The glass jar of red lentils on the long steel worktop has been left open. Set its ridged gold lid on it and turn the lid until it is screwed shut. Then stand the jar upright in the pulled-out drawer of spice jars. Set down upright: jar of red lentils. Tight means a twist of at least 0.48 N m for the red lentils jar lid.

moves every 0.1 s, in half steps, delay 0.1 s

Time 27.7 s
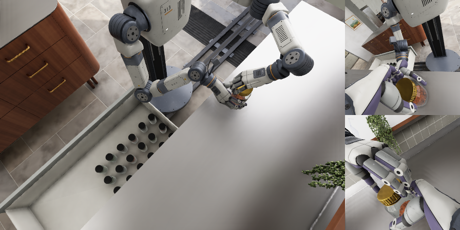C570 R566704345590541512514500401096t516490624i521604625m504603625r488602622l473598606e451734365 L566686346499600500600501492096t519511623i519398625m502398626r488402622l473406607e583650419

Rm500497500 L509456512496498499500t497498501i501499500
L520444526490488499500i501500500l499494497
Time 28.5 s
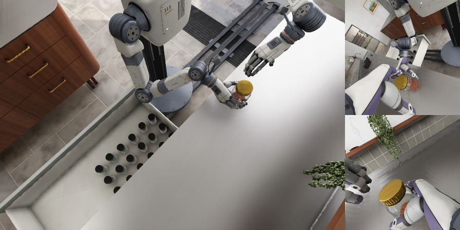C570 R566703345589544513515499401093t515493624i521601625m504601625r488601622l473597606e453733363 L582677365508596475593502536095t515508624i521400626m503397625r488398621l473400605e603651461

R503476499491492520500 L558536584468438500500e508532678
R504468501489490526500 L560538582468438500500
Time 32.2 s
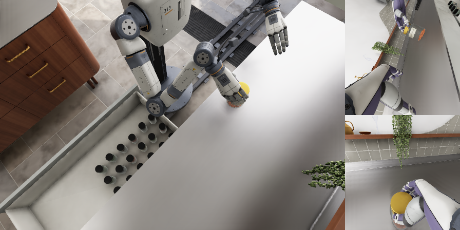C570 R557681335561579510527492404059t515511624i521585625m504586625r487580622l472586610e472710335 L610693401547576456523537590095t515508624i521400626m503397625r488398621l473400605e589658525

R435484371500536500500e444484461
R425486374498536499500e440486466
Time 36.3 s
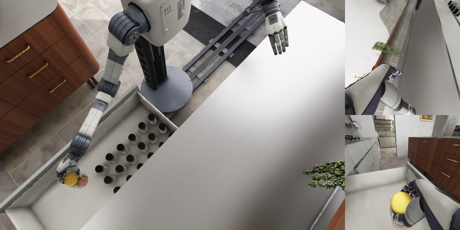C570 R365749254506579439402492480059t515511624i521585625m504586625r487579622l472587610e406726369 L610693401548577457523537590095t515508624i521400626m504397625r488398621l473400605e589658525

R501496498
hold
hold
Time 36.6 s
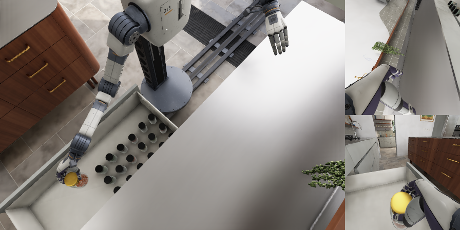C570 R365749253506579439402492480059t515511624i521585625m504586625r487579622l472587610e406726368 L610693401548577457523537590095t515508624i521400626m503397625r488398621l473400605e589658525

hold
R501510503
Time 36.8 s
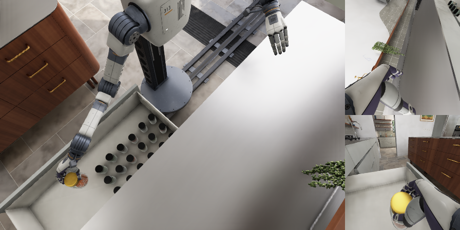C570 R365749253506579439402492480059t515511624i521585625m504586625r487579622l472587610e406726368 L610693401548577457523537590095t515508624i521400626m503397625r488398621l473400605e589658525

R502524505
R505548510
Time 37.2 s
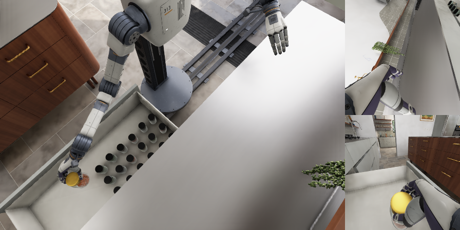C570 R365755254506579439402492480059t515511624i521585625m504586625r487579622l472587610e408728370 L610693401548577457523537590095t515508624i521400626m504397625r488398621l473400605e589658525

R503580503e517508500
R501574503e515504495
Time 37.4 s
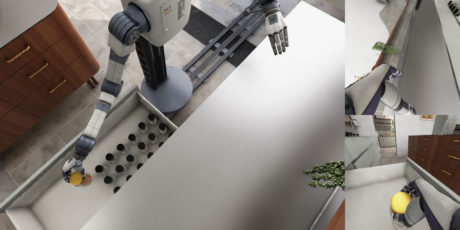C570 R366763255506579439402492480059t515511624i521585625m504586625r487579622l472587610e410729370 L610693401548577457523537590095t515508624i521400626m503397625r488398621l473400605e589658525

R499564502e513502494
R500548500e512502491
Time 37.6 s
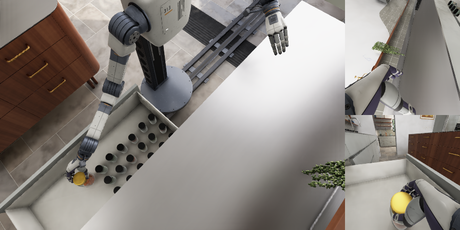C570 R366770255506579439402492480059t515511624i521585625m504586625r487579622l472587610e411729369 L610693401548576457523537590095t515508624i521400626m503397625r488398621l473400605e589658525

R500534500e509502493
R500520500e506500494
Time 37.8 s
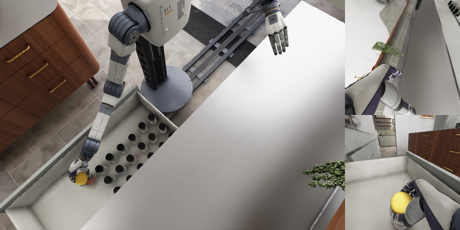C570 R366775255506579439402492480059t515511624i521585625m504586625r487579622l472587610e412729368 L610693401547577457523537590095t515508624i521400626m503397625r488398621l473400605e589658525

R499516502e506500496
Re503500499
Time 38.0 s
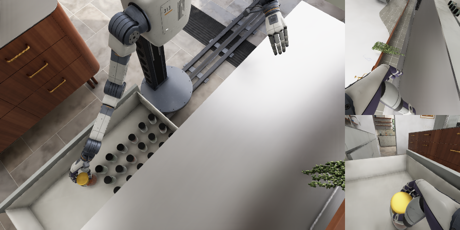C570 R366777255506579439402492480059t515511624i521585625m504586625r487579622l472587610e413729368 L610693401548576457523537590095t515508624i521400626m503397625r488398621l473400605e589658525

R499506502
hold
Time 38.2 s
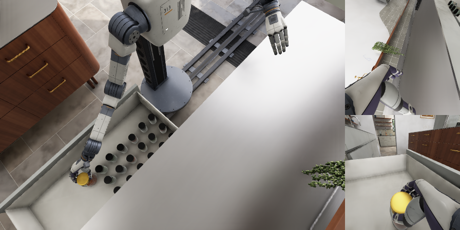C570 R366777255506578438402492480059t516511624i521585625m504586625r488579621l472587610e413729368 L610693401547576456523537590095t515508624i521400626m504397625r488398621l473400605e589658525

hold
hold
Rt500523496i499486499m500492499r500498500
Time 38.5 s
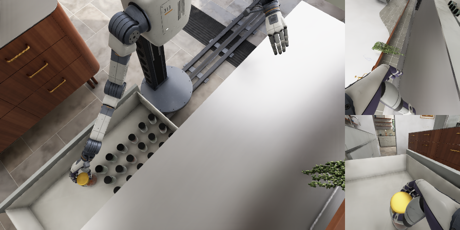C570 R365777255506578438402492480060t516511624i521585625m504586625r488579621l472587610e413729368 L610693401547576456523537590095t515508624i521400626m503397625r488398621l473400605e589658525

R502502501t499500500i500499500m500499500r500500501
Rt500498500i500502500m500502500r500502500l500502499
Rt500497500i500504500m500504500r500505500l500504499
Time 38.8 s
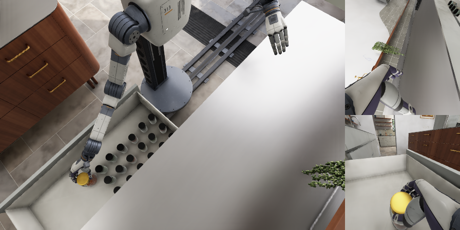C570 R366777255506579439402492480063t516508624i522586625m504587625r488580622l472587610e413729368 L610693401547576456523537590095t515508624i521400626m503397625r488398621l473400605e589658525

R499500502t500488499i500510500m500511500r500513499l500508497
Rt500480499i499517499m500519500r500518499l500513495
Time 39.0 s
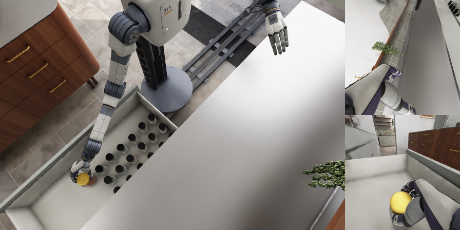C570 R366777255506579439402492480070t516505624i522591625m504591625r488585622l473590609e413729368 L610693401548577457523537590095t515508624i521400626m503397625r488398621l473400605e589658525

Rt500486500i499515499m500513500r500514500
R500496500t500494500i500506500m500503500r500509500l499507497
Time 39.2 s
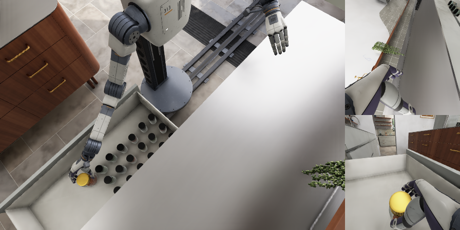C570 R366777255506579439402492480096t516491624i521604625m504604626r487597621l473598606e413729368 L610693401548576456523537590095t515508624i521400626m503397625r488398621l473400605e589658525

R502486501t499502501i500497501
R503470503m500497500
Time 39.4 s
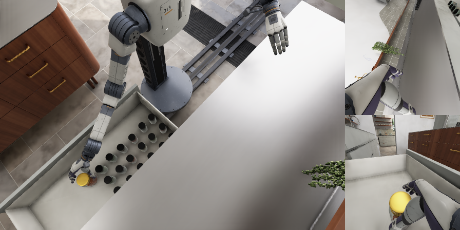C570 R366776255506579439402492480096t515492624i521603625m504602626r487600621l472600605e413729368 L610693401548576457523537590095t515508624i521400626m503397625r488398621l473400605e589658525

R506440508
R509412518t500501500i500499500
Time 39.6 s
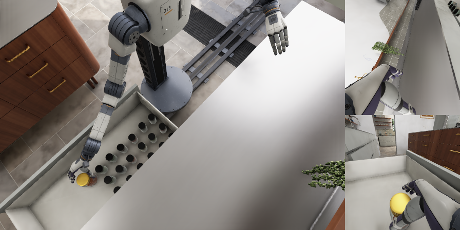C570 R366772256506579439402492480093t515493625i521601626m504601625r487600621l472600605e412729370 L610693401548576457523537590095t515508624i521400626m504397625r488398621l473400605e589658525

R519388532e480504546
R526380547500500500500e480504552
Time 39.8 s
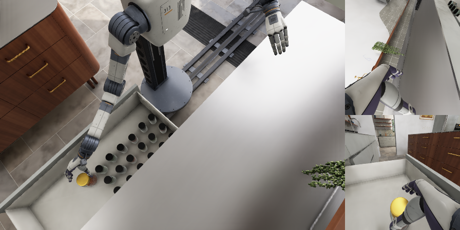C570 R367761259506579439402492480092t515494625i521600626m504601625r487600621l472600605e410730374 L610693401548577457523537590095t515508624i521400626m503397625r488398621l473400605e589658525

R533372558e482502553
R534376561e487502544
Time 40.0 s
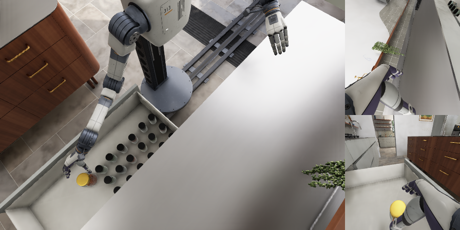C570 R370749264506579438402492481092t515493624i521600626m504601625r487600621l472600605e409730379 L610693401548576457523537590095t515508624i521400626m503397625r488398621l473400605e589658525

R531388555e489500532
R528404548e488498521
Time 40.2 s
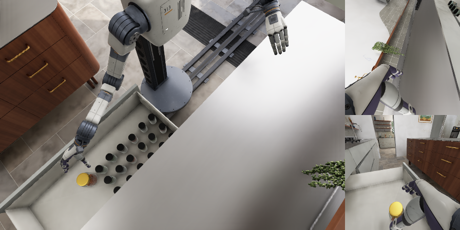C570 R374738270506578438402492481092t515493624i521600626m504601625r487600621l472600605e408730382 L610693401548576457523537590095t515508624i521400626m503397625r488398621l473400605e589658525

R520428534e490496511
R514454522
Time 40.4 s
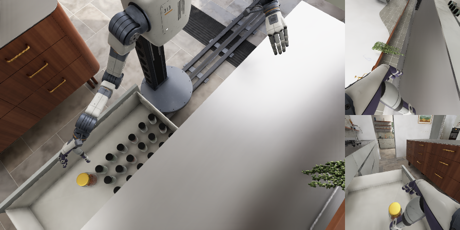C570 R376730274506579438402492481092t515493624i521600626m504601625r487600621l472600605e407730384 L610693401548576456523537590095t515508624i521400626m504397625r488398621l473400605e589658525

R507478511
hold
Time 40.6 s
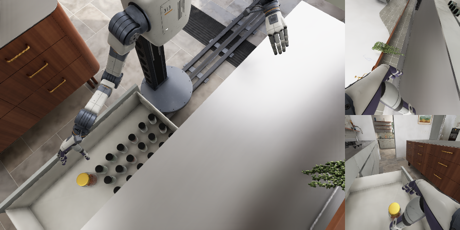C570 R377727275506579438402492480092t515493624i521600626m504601625r487600621l472600605e406730384 L610693401548576456523537590095t515508624i521400626m503397625r488398621l473400605e589658525

hold
hold
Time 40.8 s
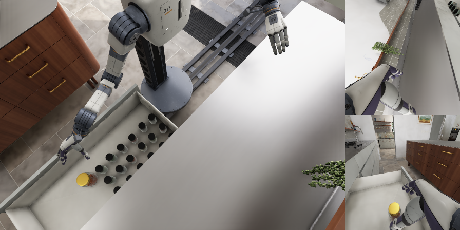C570 R377727275506579439402492480092t515493624i521600626m504601625r487600621l472600605e406730384 L610693401547576456523537590095t515508624i521400626m504397625r488398621l473400605e589658525

hold
hold
R498502499
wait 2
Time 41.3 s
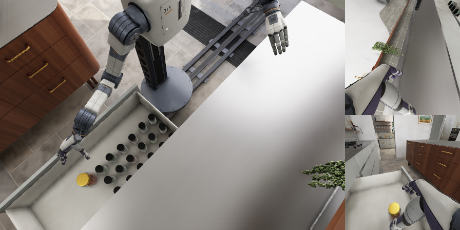C570 R377727275506579439402492480092t515493624i521600626m504601625r487600621l472600605e406730384 L610693401547576457523537590095t515508624i521400626m503397625r488398621l473400605e589658525

hold
hold
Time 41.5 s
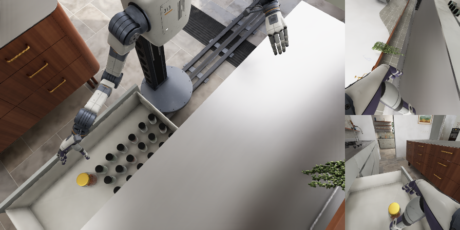C570 R377727275506579438402492480092t515493624i521600626m504601625r487600621l472600605e406730384 L610693401548576457523537590095t515508624i521400626m503397625r488398621l473400605e589658525

hold
hold
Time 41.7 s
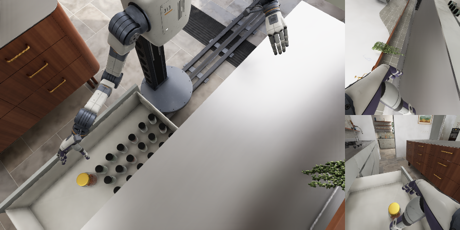C570 R377727275506579438402492480092t515493624i521600626m504601625r487600621l472600605e406730384 L610693401547576457523537590095t515508624i521400626m503397625r488398621l473400605e589658525

hold
hold
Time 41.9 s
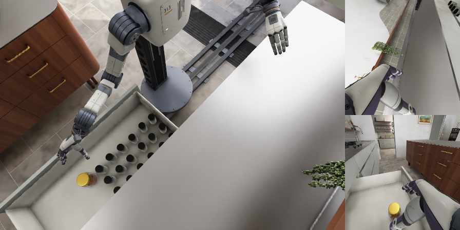C570 R377727275506579438402492480092t515493624i521600626m504601625r487600621l472600605e406730384 L610693401548576457523537590095t515508624i521400626m503397625r488398621l473400605e589658525

hold
hold
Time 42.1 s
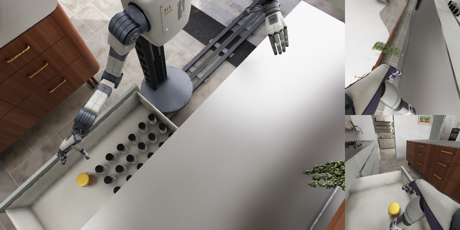C570 R377727275506579438402492480092t515493624i521600626m504601625r487600621l472600605e406730384 L610693401548576457523537590095t515508624i521400626m503397625r488398621l473400605e589658525

done
